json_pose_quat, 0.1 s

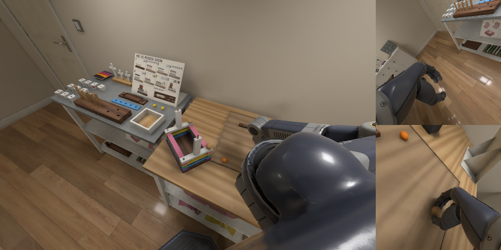R 174 -528 24, 5 18 -98, -85 -52 -14, 22, tips 15 27 124, 24 64 125, 6 64 125, -10 40 63, -21 39 57. L 386 410 251, 0 0 -100, -99 -17 0, 32, tips 15 -23 124, 23 -70 125, 7 -70 125, -10 -40 66, -22 -39 59. Base. Head -34 46. Camera 98 -46 650, 57 -39 -72, -56 -83 0
{"right": {"position": [0.174, -0.528, 0.024], "rotation": [0.091, -0.870, 0.483, 0.025], "gripper": 0.022, "thumb": [0.015, 0.027, 0.124], "index": [0.024, 0.064, 0.125], "middle": [0.006, 0.064, 0.125], "ring": [-0.010, 0.040, 0.063], "little": [-0.021, 0.039, 0.057]}, "left": {"position": [0.386, 0.410, 0.251], "rotation": [0.000, -0.765, 0.644, -0.001], "gripper": 0.032, "thumb": [0.015, -0.023, 0.124], "index": [0.023, -0.070, 0.125], "middle": [0.007, -0.070, 0.125], "ring": [-0.010, -0.040, 0.066], "little": [-0.022, -0.039, 0.059]}, "base": [0.000, 0.000, 0.000], "head": [-0.600, 0.804]}

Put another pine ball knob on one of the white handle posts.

{"right": {"position": [0.178, -0.526, 0.034], "rotation": [0.091, -0.879, 0.468, 0.027], "gripper": 0.007, "thumb": [0.017, 0.042, 0.120], "index": [0.023, 0.056, 0.123], "middle": [0.006, 0.056, 0.122], "ring": [-0.010, 0.040, 0.060], "little": [-0.021, 0.040, 0.055]}, "left": {"rotation": [0.000, -0.765, 0.644, 0.000], "middle": [0.006, -0.071, 0.125], "little": [-0.021, -0.039, 0.058]}}
